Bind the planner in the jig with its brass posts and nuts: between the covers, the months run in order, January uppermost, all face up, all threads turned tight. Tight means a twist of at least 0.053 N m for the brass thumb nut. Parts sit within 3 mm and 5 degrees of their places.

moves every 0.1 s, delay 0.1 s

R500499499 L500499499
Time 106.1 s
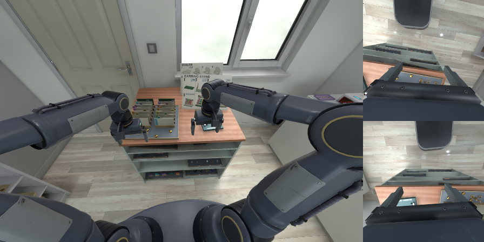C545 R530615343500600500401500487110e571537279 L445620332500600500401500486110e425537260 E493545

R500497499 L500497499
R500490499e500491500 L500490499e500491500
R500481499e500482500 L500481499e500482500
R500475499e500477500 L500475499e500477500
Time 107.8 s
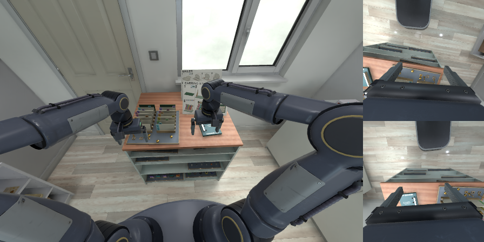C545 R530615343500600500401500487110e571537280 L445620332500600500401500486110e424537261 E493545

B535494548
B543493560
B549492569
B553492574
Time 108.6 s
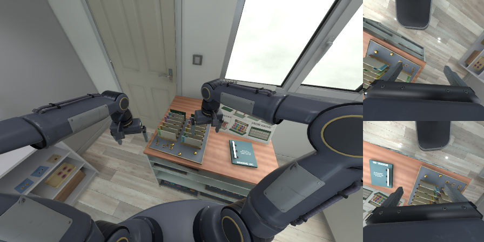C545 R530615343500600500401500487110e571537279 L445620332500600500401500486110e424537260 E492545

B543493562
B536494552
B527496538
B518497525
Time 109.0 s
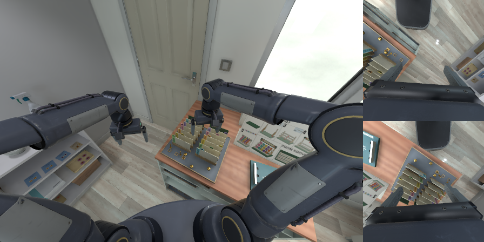C545 R530615343500600500401500487110e571537278 L445620331500600500401500486110e424537259 E493545

B508498512
hold
hold
hold
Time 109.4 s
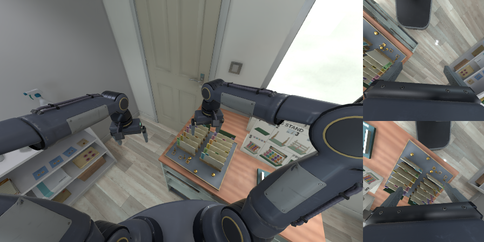C545 R530615343500600500401500487110e571537278 L445620331500600500401500486110e424537259 E493545

hold
hold
hold
hold
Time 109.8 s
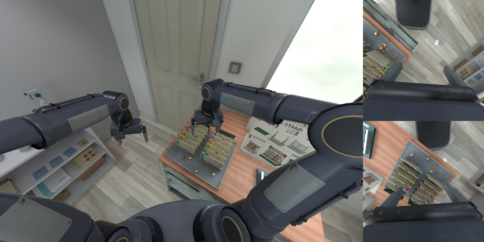C545 R530615343500600500401500487110e571537279 L445620332500600500401500486110e425537260 E493545

E493502
E471508
E438517
E406525
E387531
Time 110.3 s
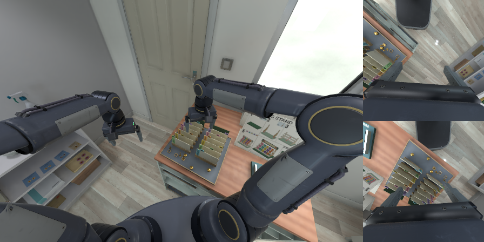C546 R519615346500600500403500477110e566536286 L435619326500600500403500477110e422536253 E487547

E385531
E404526
E437517
hold
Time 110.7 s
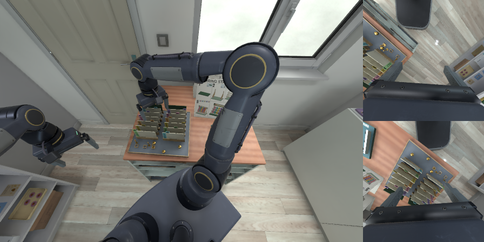C554 R465612343500600500423500436110e534534310 L399617288500600500423500436110e420534216 E460554

hold
hold
hold
hold
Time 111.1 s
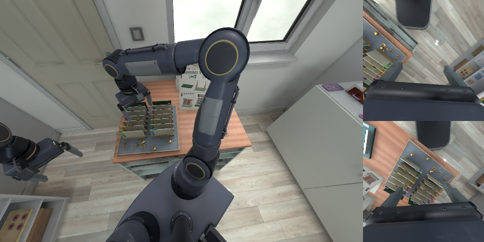C555 R453612338500600500431500428110e525533314 L393616277500600500431500428110e422533208 E454556

hold
R496505498500501500460 L494500496
R491512497500503500460 L486500491
R482523495500506500460 L472500484
R474531494500508500460 L462499478
R469538492500509500460 L454499474
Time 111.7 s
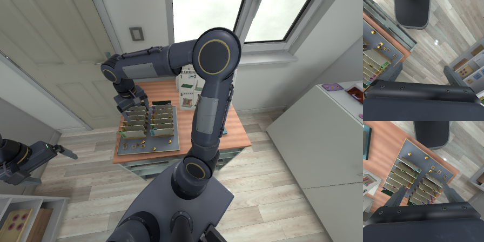C555 R449617337500600500428500431091e520534316 L387616273500600500431500428110e421533207 E454556

R468539492501509500460 L453499474
R468539492501510501460 L453500473
R467540492500510501500 L453499473
R468540492500510501500 L458499475
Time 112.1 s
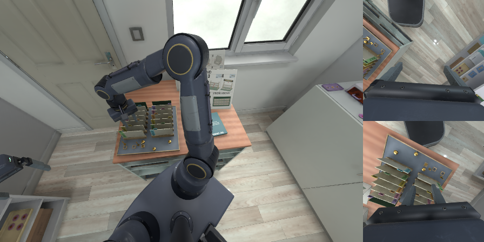C555 R437631335501600500420501440041e503539321 L370616264500600500431500428110e417535206 E454556

R468541492500510500500 L464499479
R467541492500510500500 L474500485
R468539492500510501500 L485500491
R469540492500509501500
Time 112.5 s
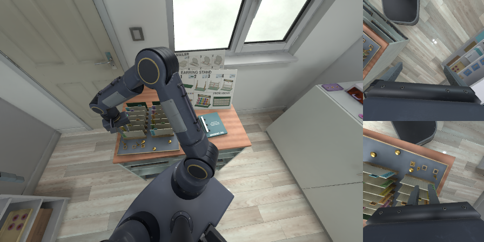C555 R421651331501600500411501454022e485547323 L352616253501600500431500428110e413537208 E454556

R472539494501508501500
R482533496501506501500 L501499500
R493525498500503501500
R499513499
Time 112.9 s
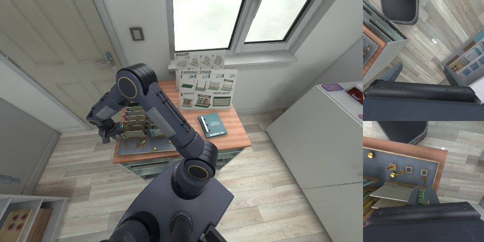C555 R410667328501600500406501465022e470558322 L350617252500600500431500428110e412538208 E454556

R501504500
hold
L502499500
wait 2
R502498500 L502498500
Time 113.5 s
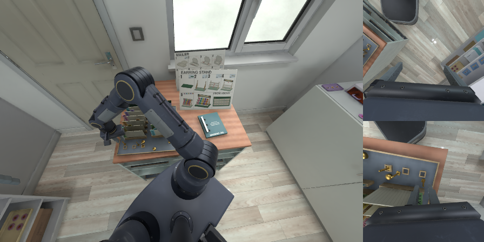C555 R409671328500600500406500466022e468560322 L350616252500600500431500428110e412538208 E454556

L503498500
R502498500
hold
hold
hold
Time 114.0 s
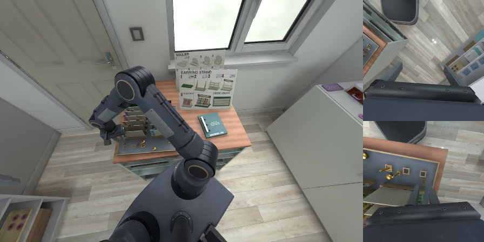C555 R409670328500600500406500466022e468560322 L351616252500600500431500428110e412537208 E454556

R501503500
R501507500
R501513500
R501515500
R501513500
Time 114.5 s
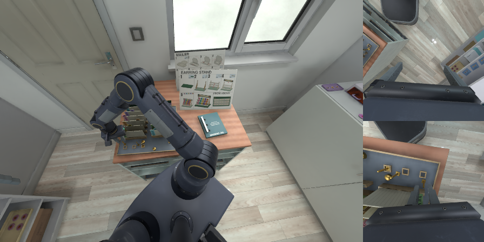C555 R409673328500600500406500465022e467562323 L351616252500600500431500428110e412537208 E454556

R501509501
R501505501
hold
hold
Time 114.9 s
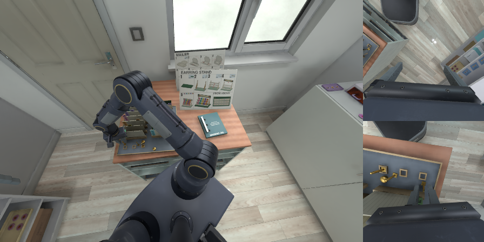C555 R409678328500600500406500465022e465564323 L351616252500600500431500428110e412537208 E454556

R501499500500500500477
hold
hold
hold
hold
